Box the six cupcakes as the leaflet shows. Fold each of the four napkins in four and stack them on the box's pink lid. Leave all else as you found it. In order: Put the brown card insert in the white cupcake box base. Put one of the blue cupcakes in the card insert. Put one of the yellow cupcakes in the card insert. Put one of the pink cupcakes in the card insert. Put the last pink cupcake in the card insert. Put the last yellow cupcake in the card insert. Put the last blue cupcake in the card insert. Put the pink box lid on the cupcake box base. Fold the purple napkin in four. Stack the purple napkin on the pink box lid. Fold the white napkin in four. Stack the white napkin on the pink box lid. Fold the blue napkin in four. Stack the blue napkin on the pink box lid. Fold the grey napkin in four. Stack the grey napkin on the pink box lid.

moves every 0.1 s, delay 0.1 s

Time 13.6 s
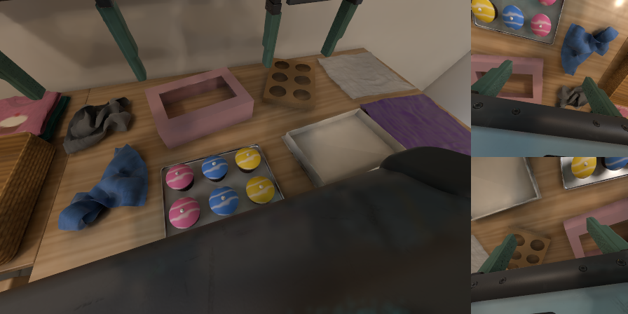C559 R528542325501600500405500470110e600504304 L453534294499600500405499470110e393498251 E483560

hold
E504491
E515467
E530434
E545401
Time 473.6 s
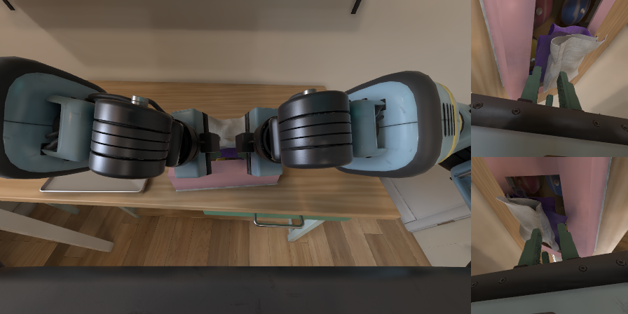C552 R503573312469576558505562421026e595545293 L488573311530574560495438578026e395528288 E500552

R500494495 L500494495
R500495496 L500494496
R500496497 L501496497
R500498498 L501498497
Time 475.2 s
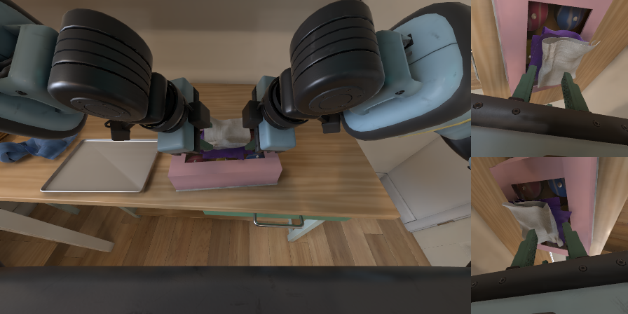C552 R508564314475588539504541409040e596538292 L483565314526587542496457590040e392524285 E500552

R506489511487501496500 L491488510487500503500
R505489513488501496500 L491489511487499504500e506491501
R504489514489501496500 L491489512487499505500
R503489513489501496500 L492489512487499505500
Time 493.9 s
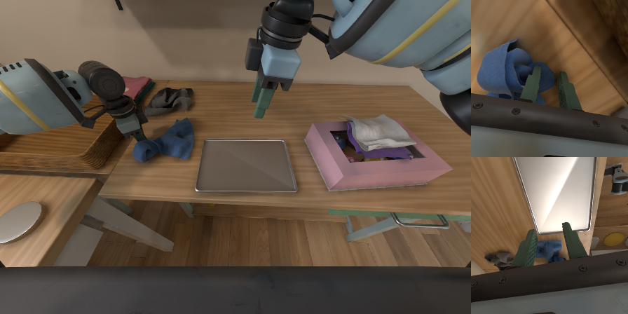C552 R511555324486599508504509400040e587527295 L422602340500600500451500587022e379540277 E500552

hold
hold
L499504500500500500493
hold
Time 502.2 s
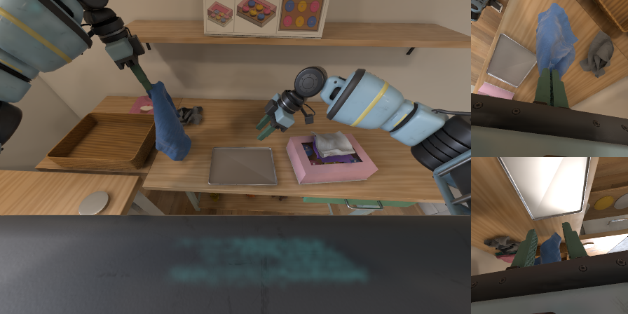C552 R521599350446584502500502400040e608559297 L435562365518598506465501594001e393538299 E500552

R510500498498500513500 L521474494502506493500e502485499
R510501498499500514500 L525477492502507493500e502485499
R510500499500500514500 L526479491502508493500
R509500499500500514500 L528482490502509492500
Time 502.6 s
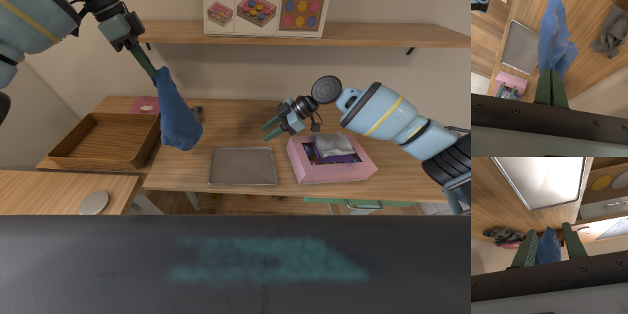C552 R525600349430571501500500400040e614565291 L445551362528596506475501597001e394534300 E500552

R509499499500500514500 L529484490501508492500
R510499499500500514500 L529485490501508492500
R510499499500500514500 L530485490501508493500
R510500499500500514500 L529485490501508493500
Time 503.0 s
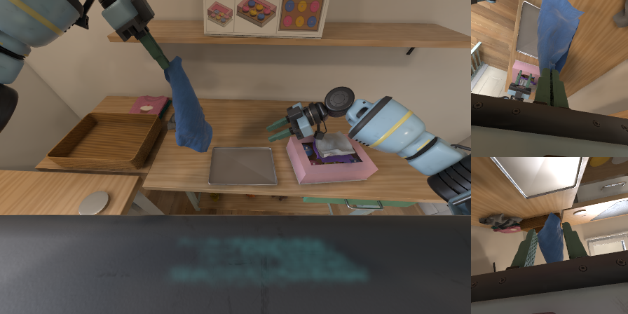C552 R529599349416555501499500400040e618572284 L458545357540592504487502599001e398533301 E500552

R510500499500500514500 L529485490501508493500
R509500499500500512500e504510490 L526487491501507493500
R507499499500500510500 L522488492501506494500
R505499499500500507500 L515492494501504496500
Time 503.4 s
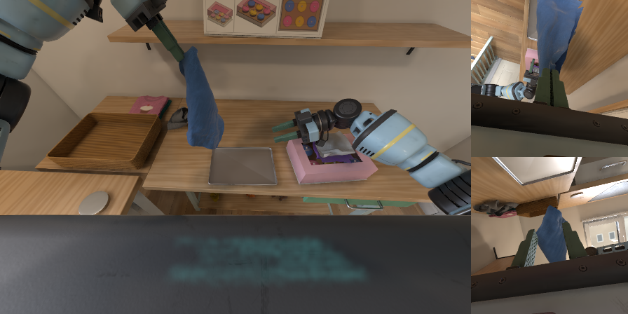C552 R533599348408538501499500400040e620577280 L469539353549587500498501600001e402533304 E500552

R503500499500500505500 L509495496501503498500
L504498498
R500500500 L501499500500500499500
hold
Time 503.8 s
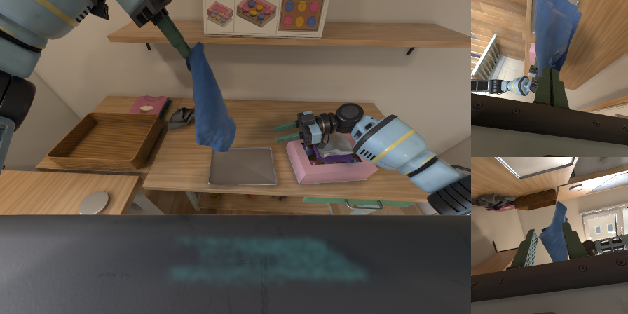C552 R534599348406534501499500400040e620578279 L472538352550586500501500600001e403533304 E500552

hold
hold
hold
hold
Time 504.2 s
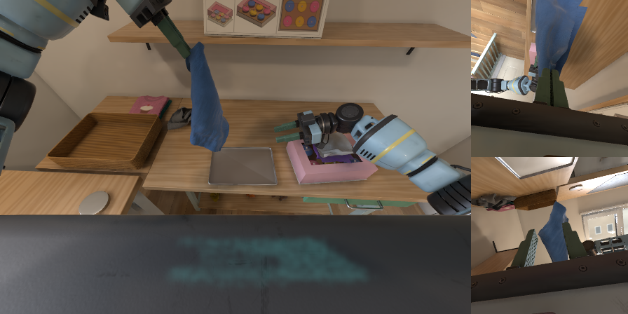C552 R534599348406534501499500400040e620578279 L472538352551586500500500600001e403533304 E500552

hold
hold
hold
hold
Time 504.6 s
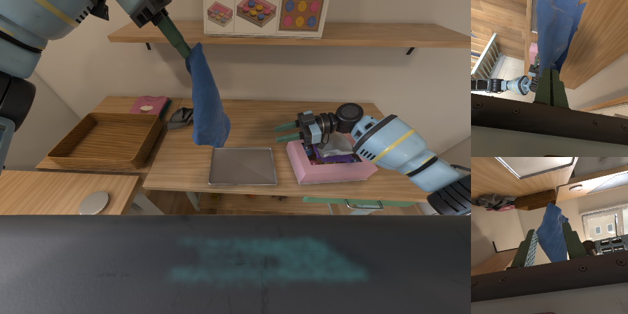C552 R534599348406534501499500400040e620578279 L472538352551586500500500600001e403533304 E500552

hold
hold
hold
hold
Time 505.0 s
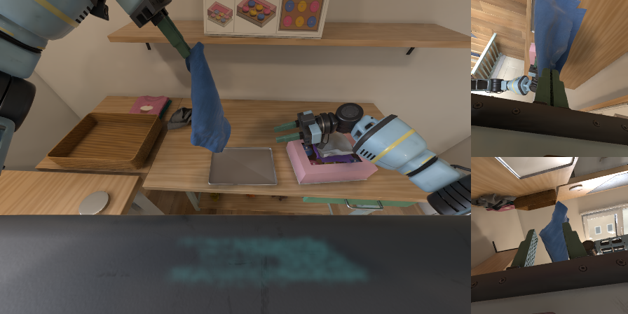C552 R534599348406534501499500400040e620578279 L472538352551586500500500600001e403533304 E500552

hold
hold
hold
hold
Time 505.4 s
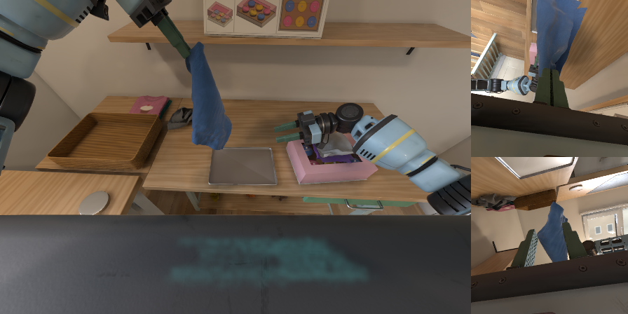C552 R534599348406534501499500400040e620578279 L472538352551586500500500600001e403533304 E500552

hold
hold
hold
hold
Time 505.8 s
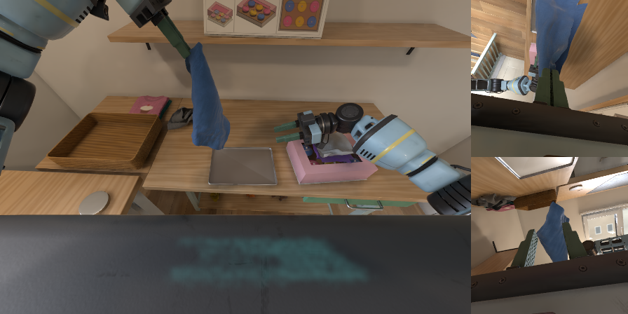C552 R534599348406534501499500400040e620578279 L472538352551586500500500600001e403533304 E500552

hold
hold
hold
hold
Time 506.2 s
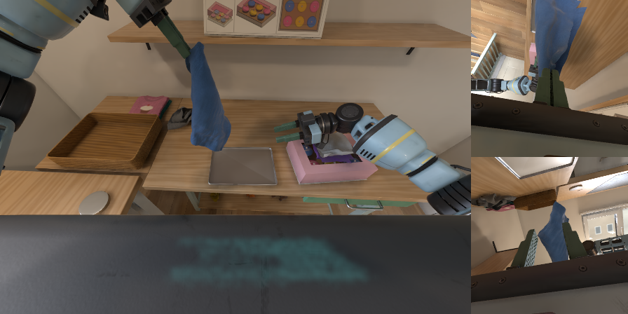C552 R534599348406534501499500400040e620578279 L472538352551586500500500600001e403533304 E500552

hold
hold
hold
hold
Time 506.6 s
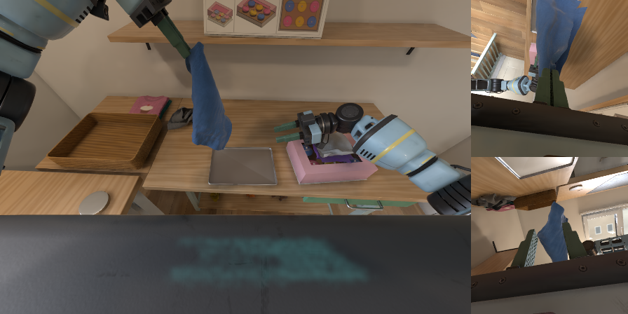C552 R534599348406534501499500400040e620578279 L472538352551586500500500600001e403533304 E500552

hold
hold
hold
hold
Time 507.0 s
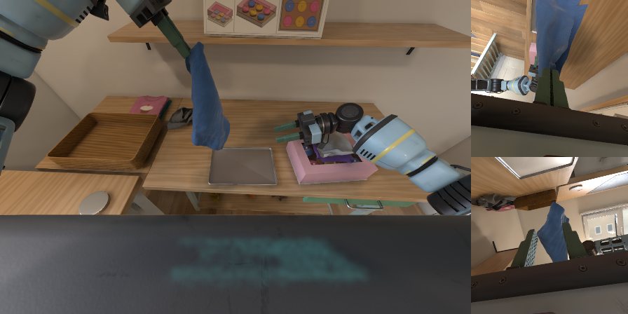C552 R534599348406534501499500400040e620578279 L472538352551586500500500600001e403533304 E500552

hold
hold
hold
hold
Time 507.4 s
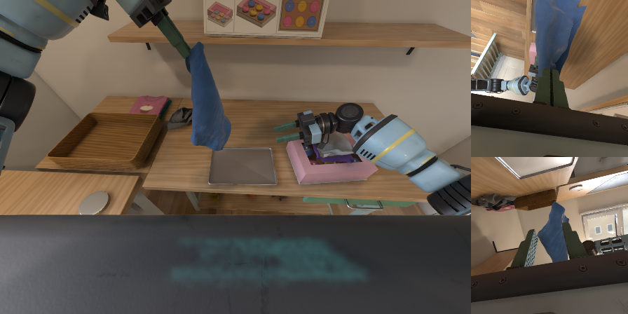C552 R534599348406534501499500400040e620578279 L472538352551586500500500600001e403533304 E500552

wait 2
L500500500500502501500
L501500499500503501500
L502500499501506502500
L501500500501509503500e507493502
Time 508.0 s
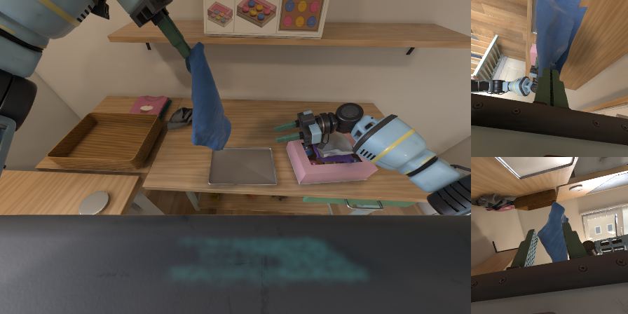C552 R534599348406534501499500400040e620578279 L472538352550587498504500600001e404533305 E500552

L502499500501511503500
L503499499501512503500
L503499499501512504500e512489502
L502500500501512504500e510485500
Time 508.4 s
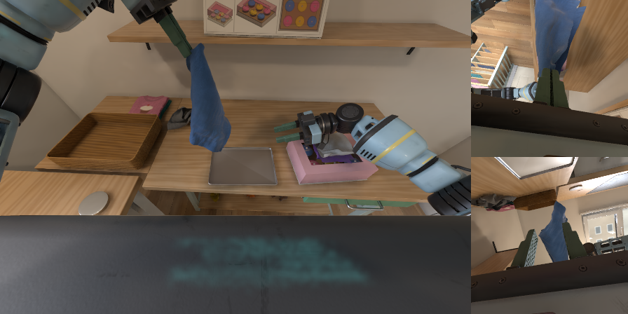C552 R534599348406534501499500400040e620578278 L473537352544589491520499598001e409528305 E500552

L502499500502512504500e510485499
L502499499502512504500e511485499
L502499499501512504500e511485499
L503500500501512504500e513486500
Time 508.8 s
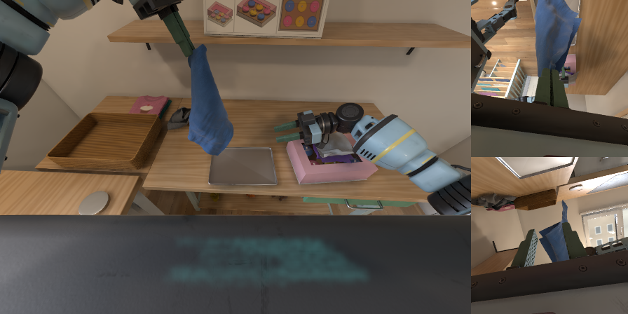C552 R534599348406534501499500400040e620578279 L474537352536592486538499593001e414522305 E500552

L503500500502513504500e512487499
L502498499502513503500
L501500499502512503500e511491499
L502500499503512503500
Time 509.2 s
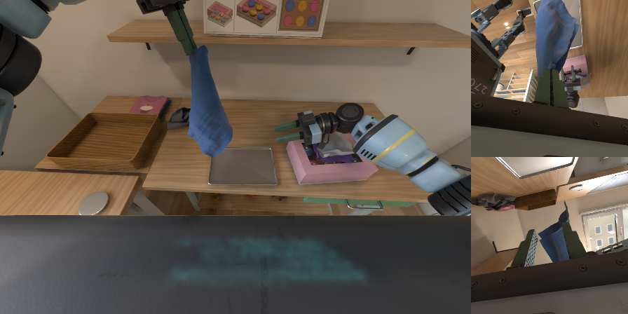C552 R534599348406534501499500400040e620578278 L475537351528594481555500584001e419517305 E500552

L502498499503512502500e508488497
L503501499503512502500
L502499499503512503500e509492498
L502499499503513503500e509491498
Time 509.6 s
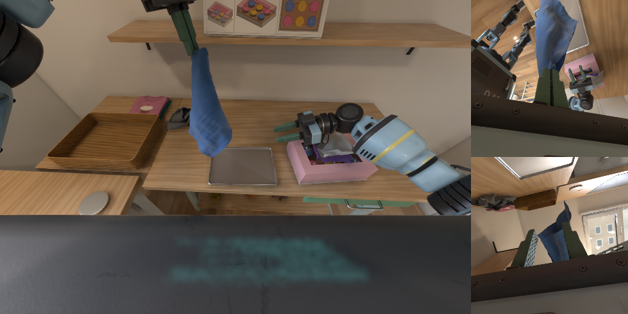C552 R534599348406534501499500400040e620578279 L476537351520596481571499571001e423513304 E500552

L502499499503513502500
L502501500503512502500e507493498
L502499500503512502500
L502499499503512502500e507492497
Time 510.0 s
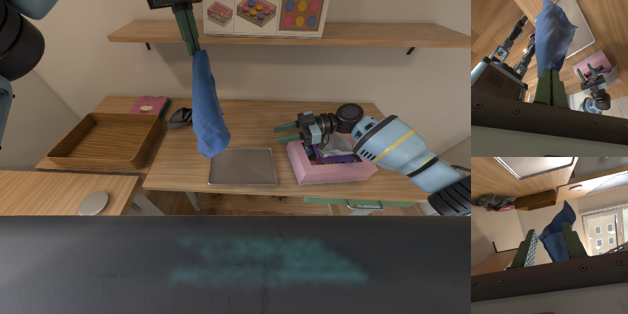C552 R534599348406534501499500400040e620578278 L476536351514597482582499558001e426510303 E500552

L502501499503511502500
L502499499503509502500
L501500499502507502500
L501500500501504501500
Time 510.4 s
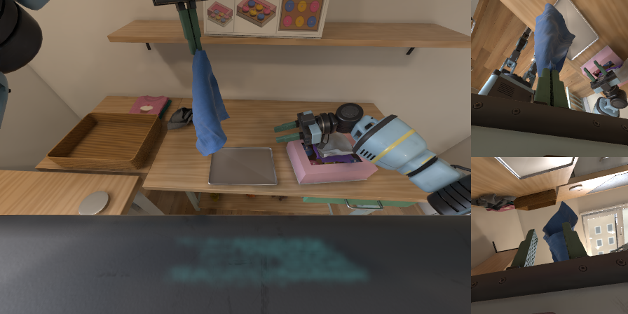C552 R534599348406534501499500400040e620578279 L477536351508598484590500544001e428508303 E500552

L501500500500502500500
L500500500e501497498
hold
hold
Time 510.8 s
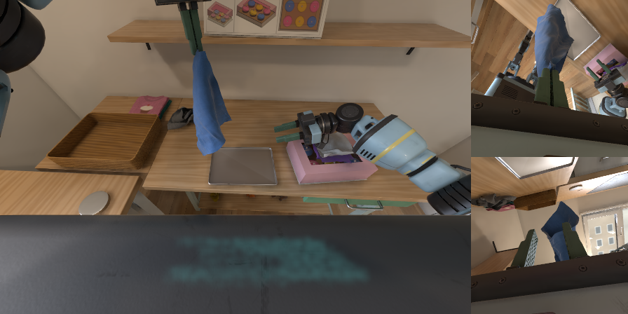C552 R534599348406534501499500400040e620578279 L477536351507598484591500542001e428508303 E500552

hold
hold
hold
hold
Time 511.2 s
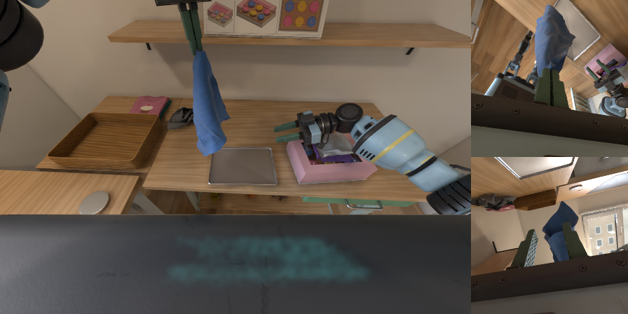C552 R534599348406534501499500400040e620578279 L477537351507598484591500542001e428508303 E500552

hold
hold
hold
hold
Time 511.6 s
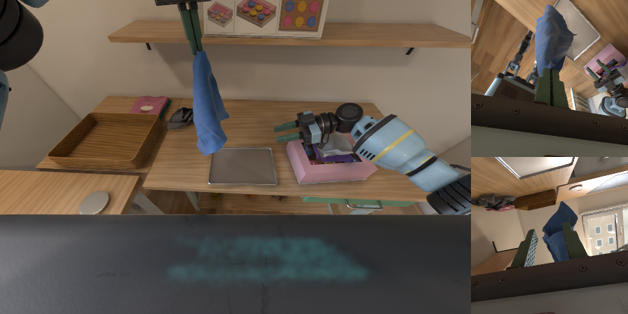C552 R534599348406534501499500400040e620578279 L477536351507598484591500542001e428508303 E500552

hold
hold
hold
hold
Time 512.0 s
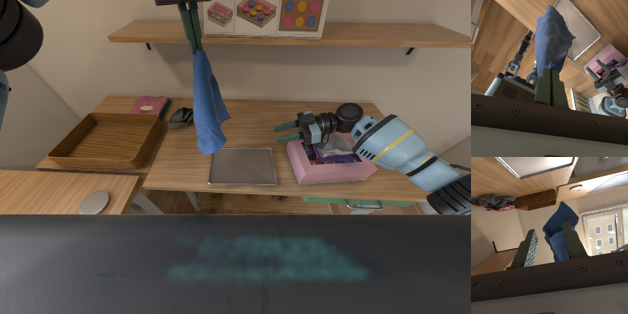C552 R534599348406534501499500400040e620578279 L477536351507598484591500542001e428508303 E500552

hold
L500500499
L500500497498501500500
L500499494497502499500
L500500492496503498500e496499499
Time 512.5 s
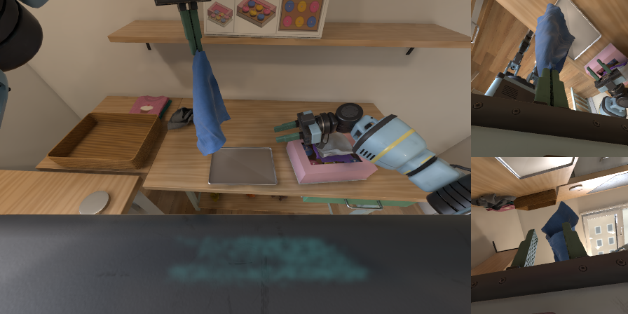C552 R534599348406534501499500400040e620578279 L477536350507598482591501541001e428508303 E500552

L499500490494504498500e498497499
L499500488493504498500e498499499
L500499488494505498500e497501500
L499499488494505498500e497502501
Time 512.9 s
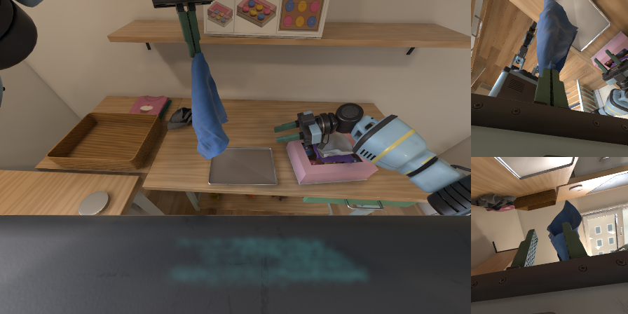C552 R534599348406534501499500400040e620578279 L477536344509596473594501535001e427507302 E500552

L499501488493504498500e496504502
L499499488493504497500e496502500
L499500488493504498500e497500499
L499499488494504498500e497496497
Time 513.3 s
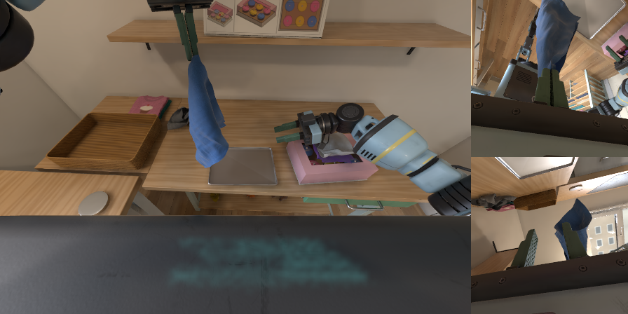C552 R534599348406534501499500400040e620578278 L477536340510592463595501530001e425508302 E500552

L499501488494504498500e497496497
L500499488494504497500e498494497
L500500490494504498500e500495497
L499501492495504499500e500497499
